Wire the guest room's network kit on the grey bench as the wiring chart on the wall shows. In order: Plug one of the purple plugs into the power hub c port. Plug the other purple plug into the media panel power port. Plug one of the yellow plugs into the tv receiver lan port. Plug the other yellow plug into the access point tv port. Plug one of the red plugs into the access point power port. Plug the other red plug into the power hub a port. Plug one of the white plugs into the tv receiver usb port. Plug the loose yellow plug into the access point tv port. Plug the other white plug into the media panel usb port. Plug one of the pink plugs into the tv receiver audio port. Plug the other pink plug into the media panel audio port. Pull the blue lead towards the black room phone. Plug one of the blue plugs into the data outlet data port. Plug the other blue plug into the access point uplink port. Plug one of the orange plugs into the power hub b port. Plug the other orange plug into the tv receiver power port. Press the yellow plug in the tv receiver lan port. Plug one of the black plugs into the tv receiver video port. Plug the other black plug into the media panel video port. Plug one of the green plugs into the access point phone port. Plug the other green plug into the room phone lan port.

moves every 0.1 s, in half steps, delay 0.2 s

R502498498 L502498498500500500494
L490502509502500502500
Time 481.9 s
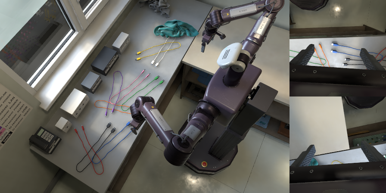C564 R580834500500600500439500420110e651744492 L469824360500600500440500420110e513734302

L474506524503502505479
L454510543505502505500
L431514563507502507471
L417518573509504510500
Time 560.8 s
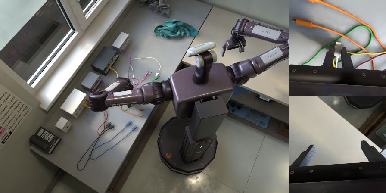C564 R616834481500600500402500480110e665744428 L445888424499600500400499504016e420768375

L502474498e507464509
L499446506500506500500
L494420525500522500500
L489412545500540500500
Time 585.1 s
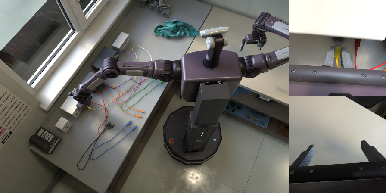C564 R648834487500600500400500500110e685744425 L369881415497600502550500587014e435762420

L491498503
L491498503
L491498503
L493498505
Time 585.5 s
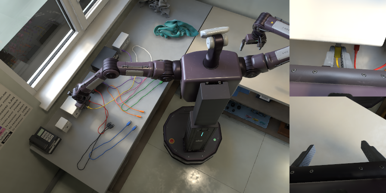C564 R648834487500600500400500500110e685744425 L366880417497600501550500587014e435764420

L493498505
L491498503502500502500
L491498505
L489498504
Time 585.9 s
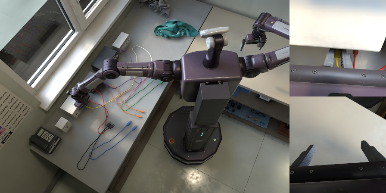C564 R648834487500600500400500500110e685744425 L364881418497600502550500587014e434766420

L487500506
L485500508501500504500
L485500506
L483500507503500505500
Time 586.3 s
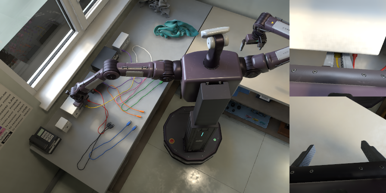C564 R648834487500600500400500500110e685744425 L363881419497600502550500587014e434768420

L480500509503500507500
L483500507
L496498499500500502500
L500498498500500500500
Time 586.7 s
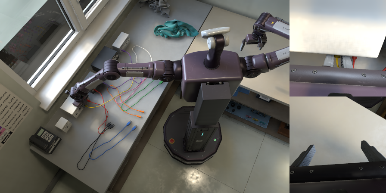C564 R648834487500600500400500500110e685744426 L362881419495600503550500587014e434769420

L505498497
L505498495500500500500
hold
L505498497
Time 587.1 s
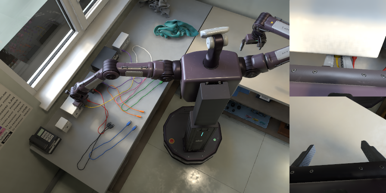C564 R648834487500600500400500500110e685744425 L362881419495600502550500587014e434768421

hold
L505498497500500498510
L505498497500500498509
hold
hold
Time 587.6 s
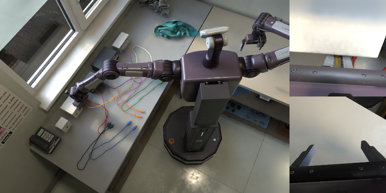C564 R648834487500600500400500500110e685744425 L362881419496600502550500587014e434768420

hold
hold
hold
hold
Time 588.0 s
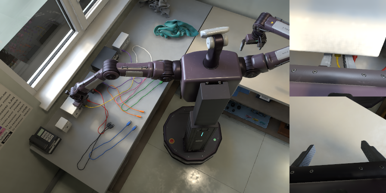C564 R648834487500600500400500500110e685744425 L362881419496600502550500587023e434768420

L504478499
L510458500500498500500
L540452515500482500500
L576460533498464498503
L594468544498454498500
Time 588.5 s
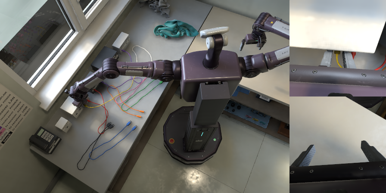C564 R648834487500600500400500500110e685744425 L363876419496600502549500587023e435763420

L602478547501450496504
L604482548501450496500
L602482547499450496500
L603484550501448496500
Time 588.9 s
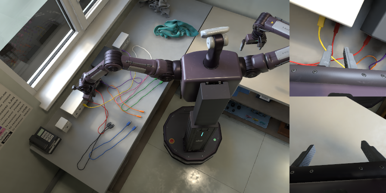C564 R648834487500600500400500500110e685744425 L379870427497600501524500597027e442746420

L603488550500448498500
L603490550500450498500
L596492546500454498500e516482488
L558494528500470498500e511486508
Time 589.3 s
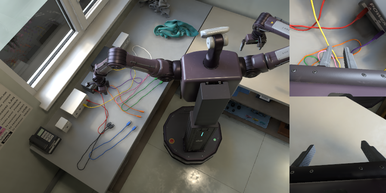C564 R648834487500600500400500500110e685744425 L402867438499600500484500599027e449736416

L519498507e506488523
Le505490529
L519500507500492498503
L562498529500470500500
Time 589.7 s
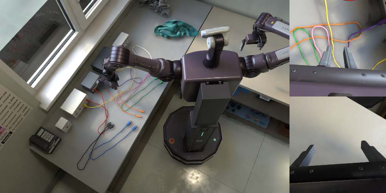C564 R648834487500600500400500500110e685744425 L419865445499600500458500591027e452732416

L594496546500454500500
L603498550500448500500
L603502550500448500500
L601502549500448500500
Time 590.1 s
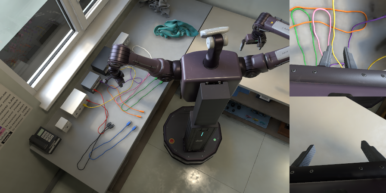C564 R648834487500600500400500500110e685744425 L430865451500600499440501580027e453731416

L601504549500448500500
L604506548500448500500
L604506548500448498500
L601506549500450500500e455572553
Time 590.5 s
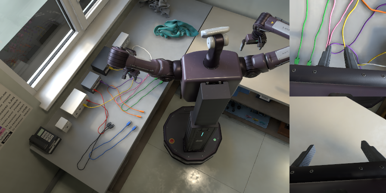C564 R648834487500600500400500500110e685744425 L450866461500600499416500555030e448737417

L590506543500456500500e462578561
L564506531500468500500
L543502521502478500500
L536500516502480498500
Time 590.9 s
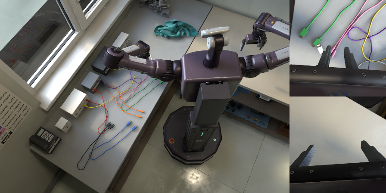C564 R648834487500600500400500500110e685744425 L473867472500600499402500520030e439753427

L534502516500482498500
L534502518500482500500e501524545
L537502518500480500500e514486559
L536500516500482500500e522466560
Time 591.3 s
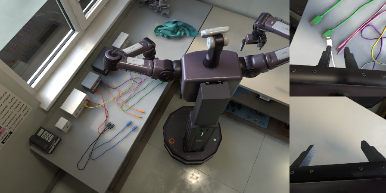C564 R648834487500600500400500500110e685744425 L484868477500600499400500500030e435765434

L523500508
hold
hold
hold
